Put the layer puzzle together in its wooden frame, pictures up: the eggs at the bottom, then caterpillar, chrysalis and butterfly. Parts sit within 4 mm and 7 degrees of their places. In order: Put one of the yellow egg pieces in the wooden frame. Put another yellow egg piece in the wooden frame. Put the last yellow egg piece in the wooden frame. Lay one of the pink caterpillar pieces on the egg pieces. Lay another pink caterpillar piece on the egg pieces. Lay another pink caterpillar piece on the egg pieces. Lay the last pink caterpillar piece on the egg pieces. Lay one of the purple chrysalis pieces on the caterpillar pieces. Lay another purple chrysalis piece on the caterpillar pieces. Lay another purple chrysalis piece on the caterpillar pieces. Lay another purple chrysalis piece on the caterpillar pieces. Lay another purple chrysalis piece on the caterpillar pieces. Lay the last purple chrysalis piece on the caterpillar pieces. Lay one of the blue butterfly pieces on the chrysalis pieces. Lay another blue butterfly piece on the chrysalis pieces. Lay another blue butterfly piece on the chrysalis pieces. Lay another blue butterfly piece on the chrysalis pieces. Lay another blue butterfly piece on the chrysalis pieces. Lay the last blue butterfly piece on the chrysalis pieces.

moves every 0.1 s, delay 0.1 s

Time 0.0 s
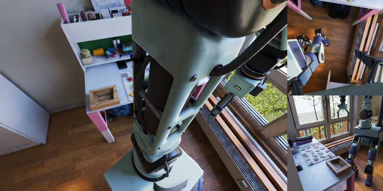C553 R578607316500600500576500565138e510498275 E460553

hold
B500498498
B501495494
B503489488
B505483481
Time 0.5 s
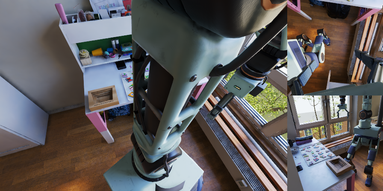C553 R578606316500600500576500565138e510498275 E460553

B506478476
B507474471
B507470467
B508467463
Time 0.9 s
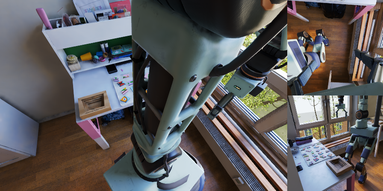C553 R578606316500600500576500565138e509498274 E460553

B508465461
B509464460
B509463458
B508464460
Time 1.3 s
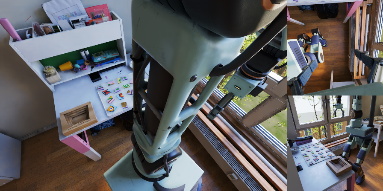C553 R578607316500600500576500565138e509498273 E460553

B508465461
B508467464
B507471467
B506474471
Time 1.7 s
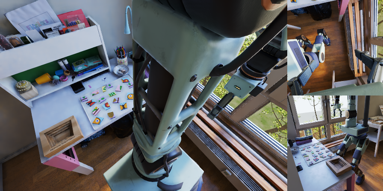C553 R578607316500600500576500565138e510498275 E460553

B506478475
B505483481
B503490488
B501495494
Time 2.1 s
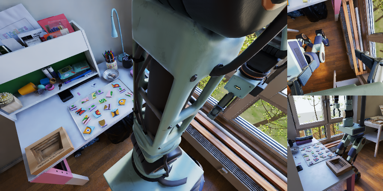C553 R578607316500600500576500565138e510498275 E460553

hold
hold
hold
E510501
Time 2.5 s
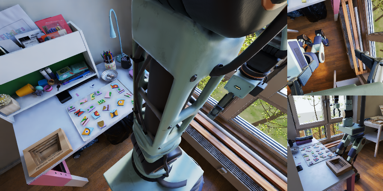C553 R578607316500600500576500565138e510498275 E460553

E533504
E558507
E571508
E561507
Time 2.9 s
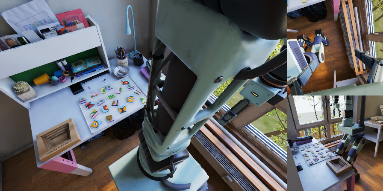C554 R590606304500600500585500552138e517498273 E468554

hold
hold
hold
hold
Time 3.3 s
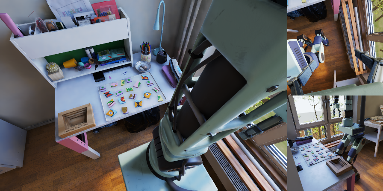C555 R601606288500600500593500537138e524497270 E478555

hold
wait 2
R499500506500500500460
R497500513500501500460
R494502525500502500460
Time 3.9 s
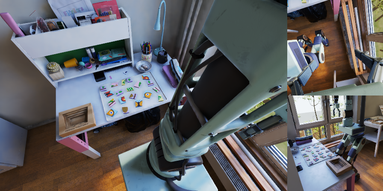C555 R601606290500600500593500537135e524497270 E478555

R490504536500502500460
R486507544500502500460
R483509548500503500460
R480513549500503500460
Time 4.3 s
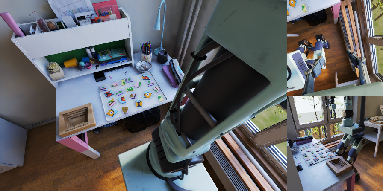C555 R596608306501600499594500534083e525497271 E478555

R478516548501503500461
R476519546
R474521544501502500500
R472524542501503501500
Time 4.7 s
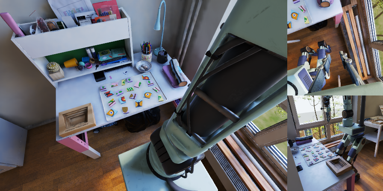C555 R588614324501600499595500530037e531498276 E478555

R470525539501503501500
R469527537501502500500
R468528535501502500500e520508522
R467529533501502500500
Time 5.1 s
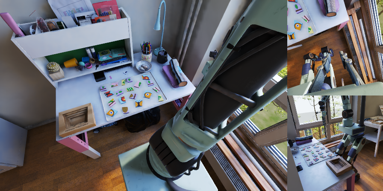C555 R573627343500600499596500526037e538500284 E478555

R467531531501503500500
R465532529
R464533527501502500500
R464533524501502500500
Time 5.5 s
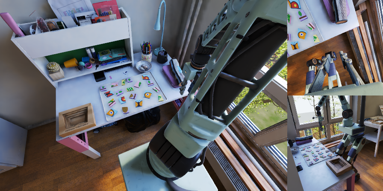C555 R560639355500600499597500523037e546505296 E478555

R464533522501502500500
R464534520501502501500
R463535519500502501500
R467532516500502500500
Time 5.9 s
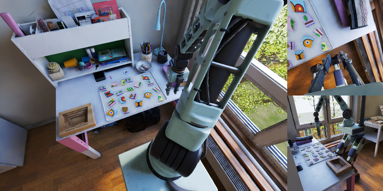C555 R542656366500600500598500520037e546512313 E478555

R471527512
R479519507501501500500
R488511505
R495505502
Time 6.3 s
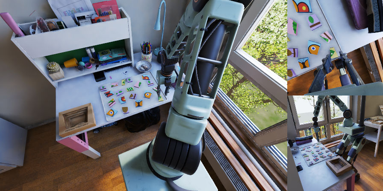C555 R531666371500600499598500518037e540520326 E478555

hold
hold
R500500500
hold
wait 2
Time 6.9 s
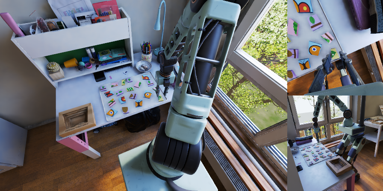C555 R530667371500600500598500518037e539521327 E478555

R498505500
R497511500
R497515501
R498516501
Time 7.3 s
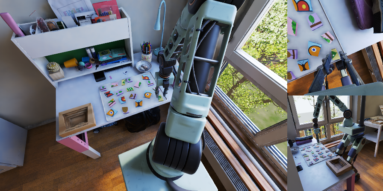C555 R530670371500600500598500518037e539522329 E478555

R499512500
R500506501
hold
R500500500
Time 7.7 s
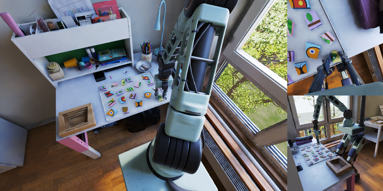C555 R529674371500600500598500518037e538525333 E478555

R500499500500501500489
R500500500
R500500500
hold
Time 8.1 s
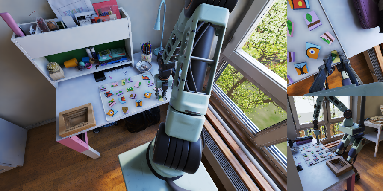C555 R529674371500600500599500517028e538525333 E478555

R500500500500500500496
hold
hold
R499492500500499500500
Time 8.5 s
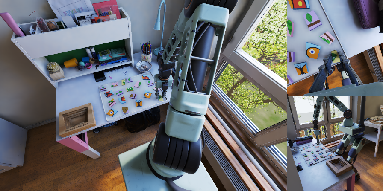C555 R529674371500600500599500517028e538525333 E478555

R496483499500497500500
R488473495501491499500
R478468492501483498500e491478477
R464475488501474497500
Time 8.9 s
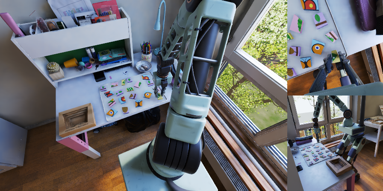C555 R527667370500600501597499524028e536520328 E478555

R455487485501467497500
R449496483501463497500
R447499483502461498500
R448500483503461498500
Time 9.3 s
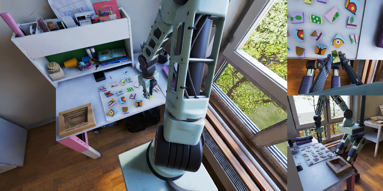C555 R509660365504600504577494564028e527514322 E478555

R449500484503462499500
R448500483503462499500
R447501483504462500500
R447500483504462501500
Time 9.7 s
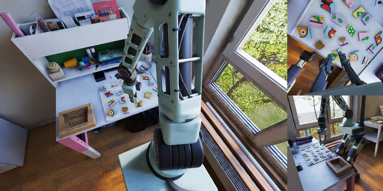C555 R483660356502599512521488597028e515513320 E478555

R448500483503462501500e483503500
R447500483503461501500e485505502
R448500484504462502500e486506503
R447500483503462503500
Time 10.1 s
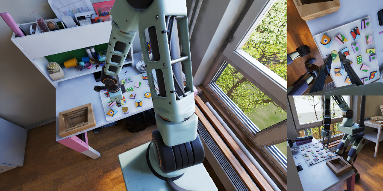C555 R460660349493598516464482592028e506514320 E478555

R448501483503463503500
R448500483502463504500
R448500482502462504500
R448500483501461504500
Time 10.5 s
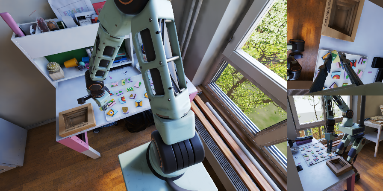C555 R437660341480597513422477558028e501519324 E478555

R447500483501461505500
R447500483500461505500
R449500482500463505500
R452502483499465505500
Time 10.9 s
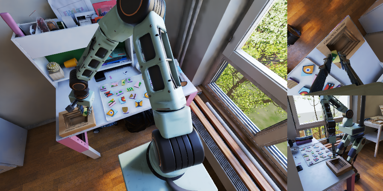C555 R414660333471596499404471505028e500532337 E478555

R456504485499468504500
R468504489499476503500
R480502493500485502500
R491500497500493502500
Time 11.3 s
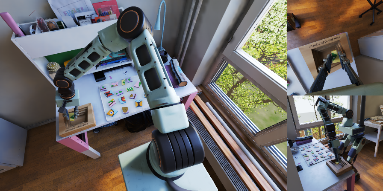C555 R398661328470594486411467467028e496550347 E478555

hold
hold
hold
hold
hold
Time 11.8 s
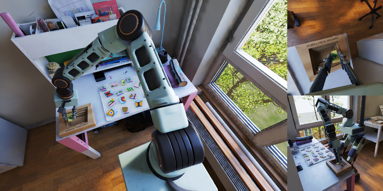C555 R397661327469594484413466464028e495553348 E478555

hold
R500503499
R500507499
R501513499e497509503
R501516498
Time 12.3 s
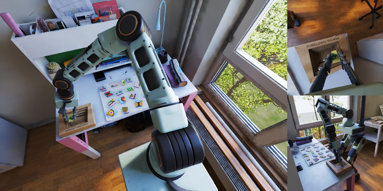C555 R397664327469594485413466464028e494553348 E478555

R500514498500500500500
R500509499
R500506500500500499500
R500504500
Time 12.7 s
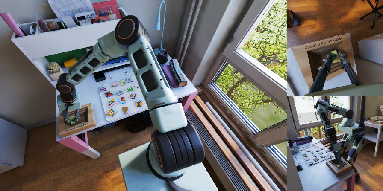C555 R397669327470594485413466464028e493557349 E478555

R500504500
R500504500
hold
R499501501
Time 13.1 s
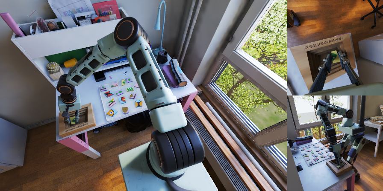C555 R397671327470594484413467464028e492558349 E478555

hold
R500501501
R501502500501500501500
R501503499502500501500
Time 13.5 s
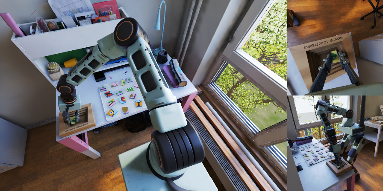C555 R397671327470594484413466464028e492558349 E478555

R500503499502500501500
R500503499502501501500
hold
R501501500500500500510
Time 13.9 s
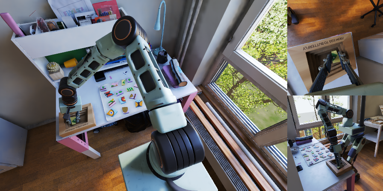C555 R397672326468594488413466464028e491556348 E478555

R500500500500500500505
R500500500500500500500
hold
hold
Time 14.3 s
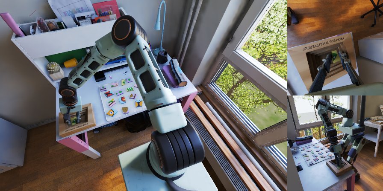C555 R397672326468594488413466464033e490556348 E478555

R498500500
R496500499
hold
R500500499
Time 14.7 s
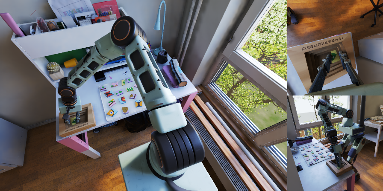C555 R396672326468594488413466464033e490557348 E478555

R501500500
hold
hold
R500491500
R501481500500501500497
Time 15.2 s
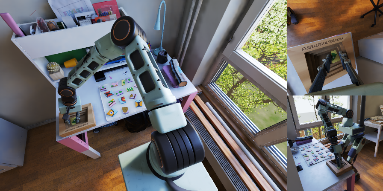C555 R396672326468594488413466464033e490556348 E478555

R503475503500504499500
R505476507500508499500
R511485515500517498500
R518495522501526497500e504473486
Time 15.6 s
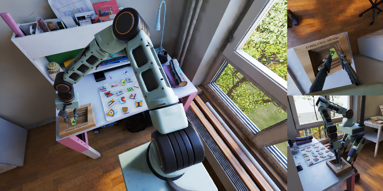C555 R397664327468594489412467467030e493549346 E478555

R523500528501534497500
R525500531500537496500
R526499532499539496500
R527500533499540496500
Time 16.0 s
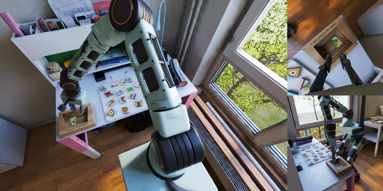C555 R406661339471596504405471513030e493537338 E478555

R527500532499540496500
R526500531498539496500
R526500532497539497500e499498498
R526500531497538497500e501500501
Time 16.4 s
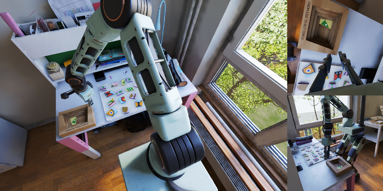C555 R417661351481597515423476560030e491531332 E478555

R527500531497539497500e501502502
R526500531497539498500
R526500531497539499500
R526500531497538500500
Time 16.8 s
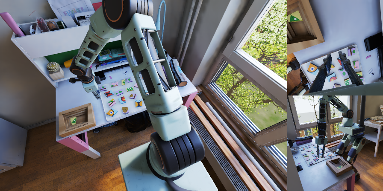C555 R430661367496599517476483596030e493531333 E478555

R526500531497538500500
R526500531496538500500
R526500531496539501500
R526500531497539502500
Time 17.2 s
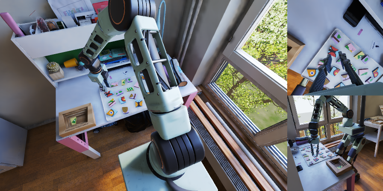C555 R441661380504599511533489594030e495534337 E478555

R526500531498539502500e512510512
R526500531498539503500
R526502531498538503500
R524503530499537503500
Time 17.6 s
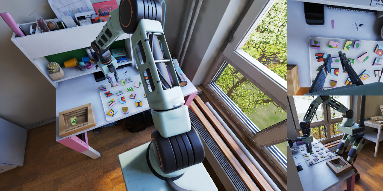C555 R453662394504600503580495559030e500539342 E478555

R521508526500532503500
R516512520500524503500
R510513512500515502500
R505510506500507500500
